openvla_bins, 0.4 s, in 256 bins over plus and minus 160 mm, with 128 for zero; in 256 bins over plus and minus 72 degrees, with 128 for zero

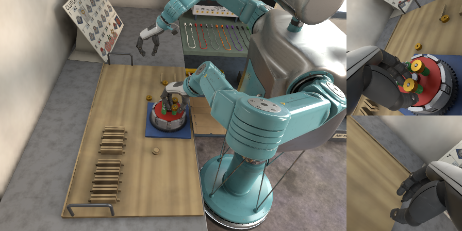R -112 -281 1070, -8 69 72, -100 -3 -9, 26, tips 15 26 125, 24 68 125, 6 67 125. L 5 -30 855, -10 70 71, 81 47 -35, 26, tips 15 -27 125, 24 -67 125, 7 -68 125. Base. Camera 1552, 8 -69 -72

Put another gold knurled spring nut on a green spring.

128 128 128 128 128 128 70 128 128 128 128 128 128 128 128 128 127 114 123 129 122 120 71 128 129 128 128 127 128 128 127 128 128 128 128
